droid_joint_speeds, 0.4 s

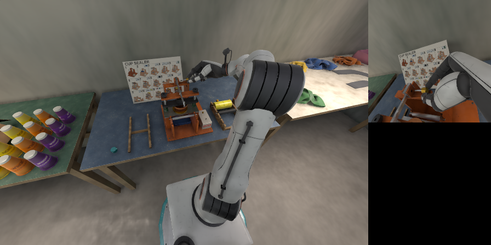R joints 33 17 96 46 85 -62, 650 -67 266, 3 86 -50, 100 -4 -1, 4, tips 21 48 176, 22 83 178, 10 63 93, -14 60 82, -31 58 75. Torso joints 336. Base. Head -15 50. Camera 16 135 658, 62 -17 -77, -26 -97 0

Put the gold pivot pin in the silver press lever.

[-0.03, -0.03, 0.02, -0.01, -0.03, 0.00, 1.00, 0.000, 0.000, 0.000, 0.000, 0.000, 0.000, 0.000, 0.000, 0.000, 0.000, 0.000, 0.000, 0.000, 0.000, 0.000, 0.000, 0.000, 0.000, 0.000, 0.00, 0.00]
